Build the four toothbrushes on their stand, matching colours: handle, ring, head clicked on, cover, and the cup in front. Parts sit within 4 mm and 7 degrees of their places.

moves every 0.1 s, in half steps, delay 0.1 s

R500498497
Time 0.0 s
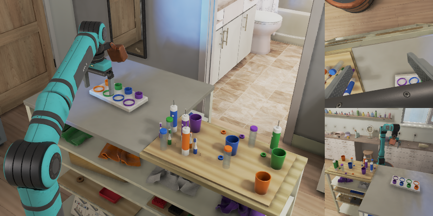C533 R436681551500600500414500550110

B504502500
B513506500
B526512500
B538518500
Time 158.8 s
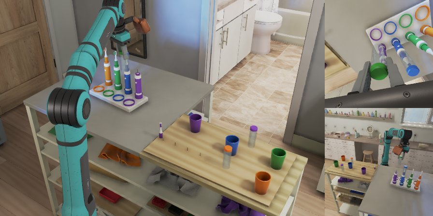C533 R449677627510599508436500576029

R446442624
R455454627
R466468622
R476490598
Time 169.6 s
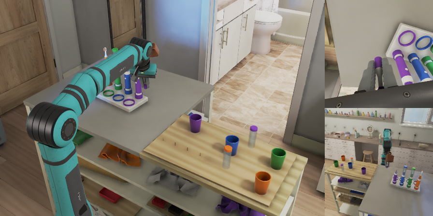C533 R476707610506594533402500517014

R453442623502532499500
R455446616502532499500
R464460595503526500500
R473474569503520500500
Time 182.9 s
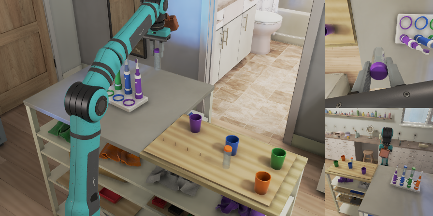C533 R489674619500600500409500541029

R387464580
R406480566
R433494548
R461500526
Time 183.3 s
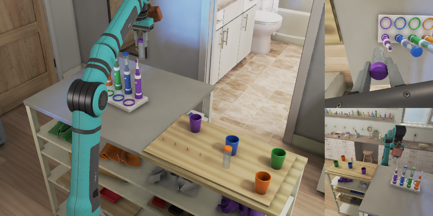C533 R471669632500600500409500541029

hold
hold
hold
hold
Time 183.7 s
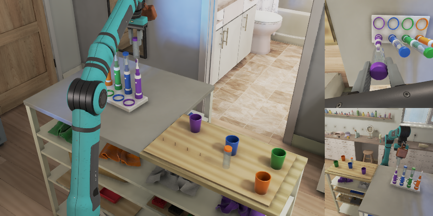C533 R466669636500600500409500541029

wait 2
R505498496
hold
R503498495
R502498496
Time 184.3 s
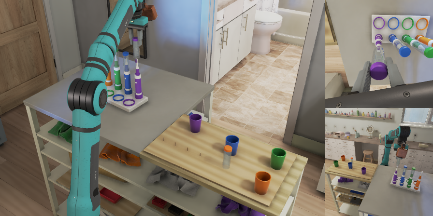C533 R466669636500600500409500541029

hold
hold
R500504497
R500514497
R500540497
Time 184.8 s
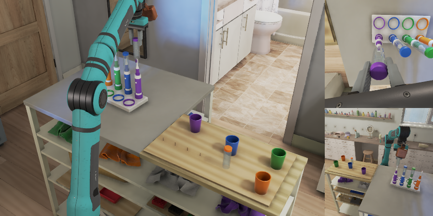C533 R466670636500600500409500541029

R500568497
R500590497
R500596497
R500582497500500500500
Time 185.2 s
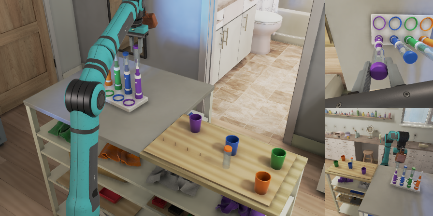C533 R466681636500600500409500541029

R500560497
R502534496
hold
hold
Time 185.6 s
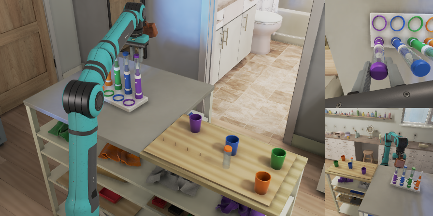C533 R466691636500600500409500541029

hold
hold
R500502497
R500506497500500500513
R500506497
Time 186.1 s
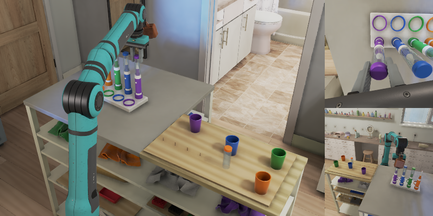C533 R466691636500600500409500541029

hold
hold
R500496497
R500482497
R502462496
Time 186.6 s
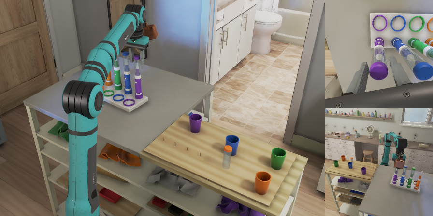C533 R466692636500600500409500541042

R509434486
R519416470
R542422442502500499500
R563440414
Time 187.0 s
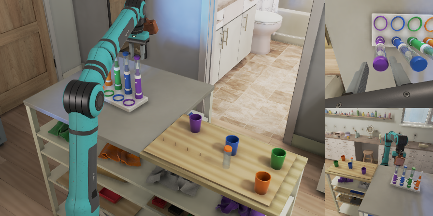C533 R468684634500600500409500541042

R580468391503500497500
R586490382504500499503
R588508378
R588518378503500497500
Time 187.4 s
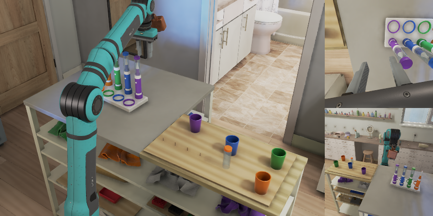C533 R479678620501600501409500541043

R587526381503500497500
R587530381
R586534382503500497500
R586536382
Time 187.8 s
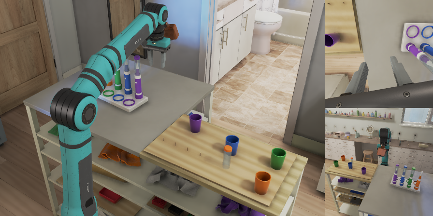C533 R493681601501600503409500541045

R586538382503500497500
R585538381
R586538382503500497500
R586538382
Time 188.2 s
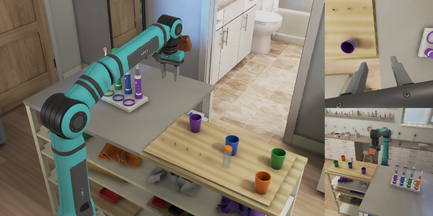C533 R507688582501600505409499541045

R584536384503500497500
R584536384
R584538384503500497500
R584540384
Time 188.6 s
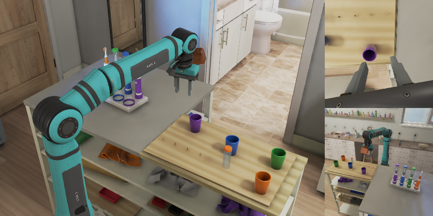C533 R520694564502600507409499541045

R586540382502500496500
R584540384
R584540384502500496500
R584542384
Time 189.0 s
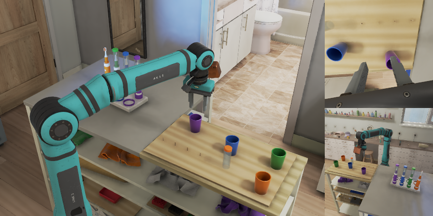C533 R534701545503600508409499541045

R584546384503500497500
R584548387
R581552389
R575552397502500499500
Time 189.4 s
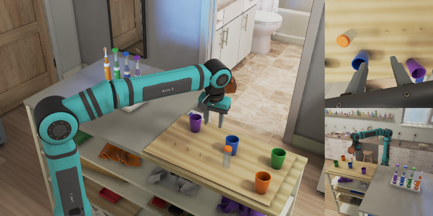C533 R548708527504599510409499541045

R559548419
R541542443
R521526469500500497500
hold
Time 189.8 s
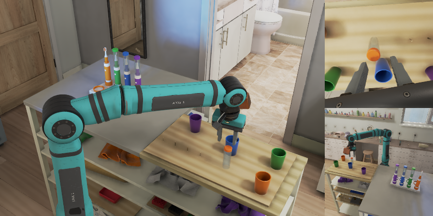C533 R559717512504599511409499541045

hold
hold
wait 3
R494498502
hold
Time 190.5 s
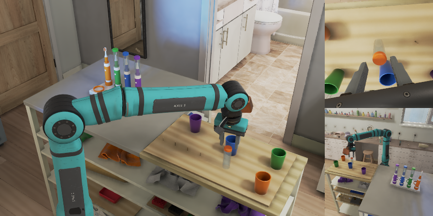C533 R560718511505599511409500541045

hold
hold
R497496500
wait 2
R497532500
R497562500
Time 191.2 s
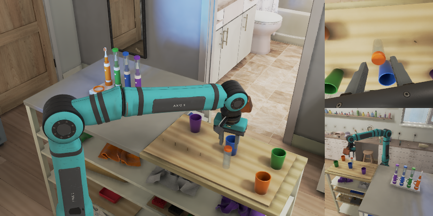C533 R559718512505599511409500541045

R497568500
R497546500
R496520498
hold
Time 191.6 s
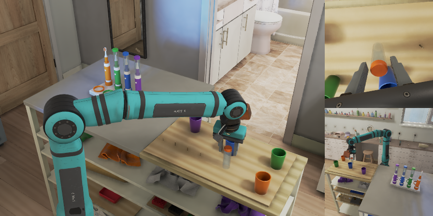C533 R559727512505599511409500541045

hold
R497498500500500500480
R497498500
hold
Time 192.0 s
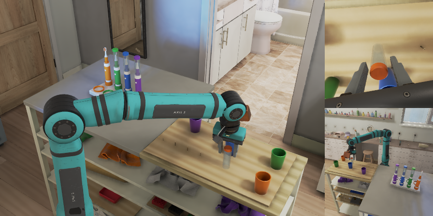C533 R559728512505599511409500541044

hold
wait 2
R493486504
R485470513
R463454537
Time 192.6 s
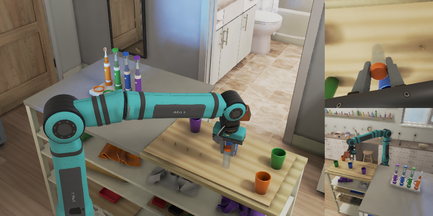C533 R559728512505599511409500541029

R440444563
R419440584
R408440596
R402442601
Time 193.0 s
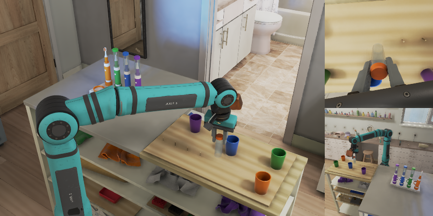C533 R550719522505599511409500541029

R400444601
R397446601
R396448599
R394448601
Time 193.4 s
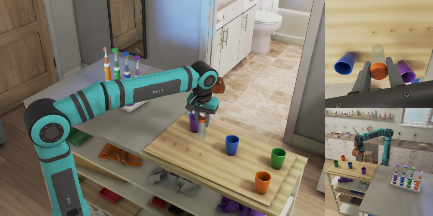C533 R535711538505599511409501541029

R394450601
R394450601
R394452601
R394452601
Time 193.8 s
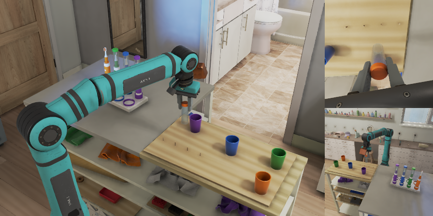C533 R518703555506599511409501541029

R394452601
R394452601
R394452601
R395452602
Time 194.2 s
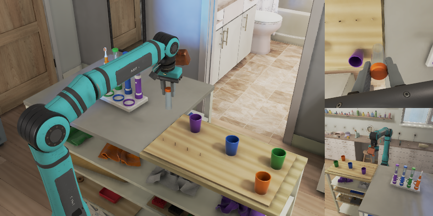C533 R502696571506599511409501541029

R395452602
R395454602
R395452602
R397454604
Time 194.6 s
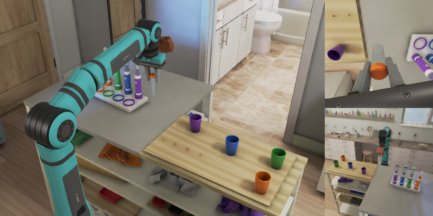C533 R485688587506599511409501541029

R398452605
R399454607
R401452608
R405454610
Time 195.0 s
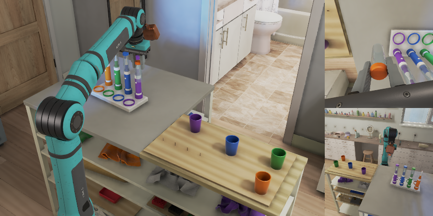C533 R469681604506599511409501541029

R405452610
R409454611
R409454611
R411454615
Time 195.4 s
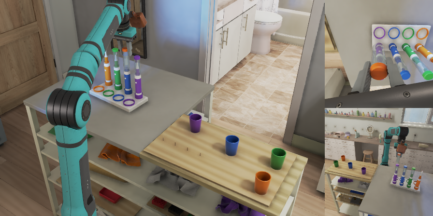C533 R454674622506599511409501541029

R413456616
R417458618
R420462621
R422466624
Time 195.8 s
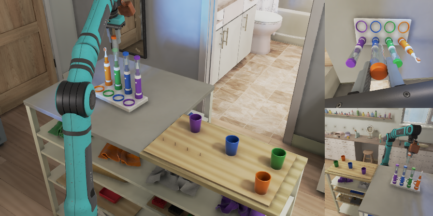C533 R440667641505599511409500541029

R425476624
R432494623
R440512614
R457530585
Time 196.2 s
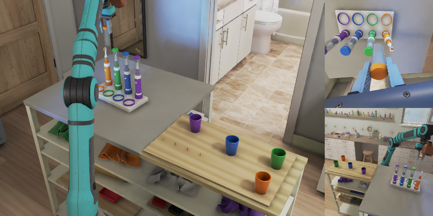C533 R428664661505599511409500541029

R474536552
R490528522
hold
hold
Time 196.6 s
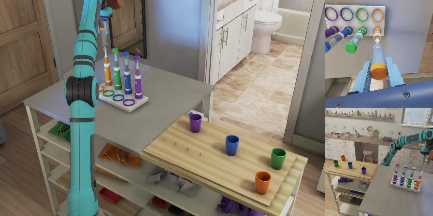C533 R424669670505599511409500541029

hold
hold
R500498497
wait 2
R503496495
hold
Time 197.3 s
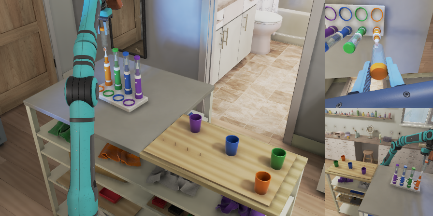C533 R424670671505599511409500541029

hold
hold
R502498496
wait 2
R502502496
R500512494
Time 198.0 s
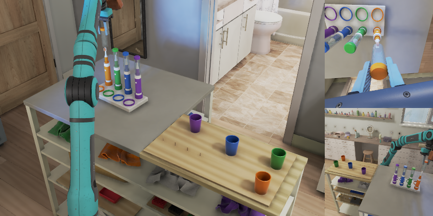C533 R424670670505599511409500541029

R500540494
R502568496
R502592496
R502598496
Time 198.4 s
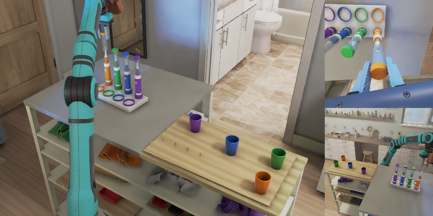C533 R424679670505599511409500541029

R502582496
R502558496
R500532497
R500514497
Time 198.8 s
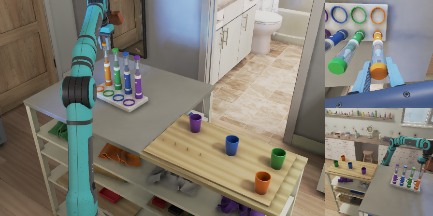C533 R424690670505599511409500541029

hold
hold
hold
R502502496
R502506496500500500514
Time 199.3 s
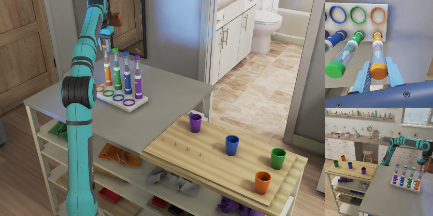C533 R424691670505599511409500541029

R502506496
R500502497
hold
R500496497
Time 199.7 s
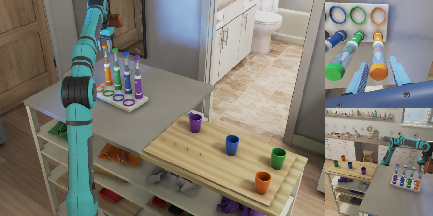C533 R424693670505599511409500541043

R500482497
R503462495
R508432482500502500500
R518412463503504500500
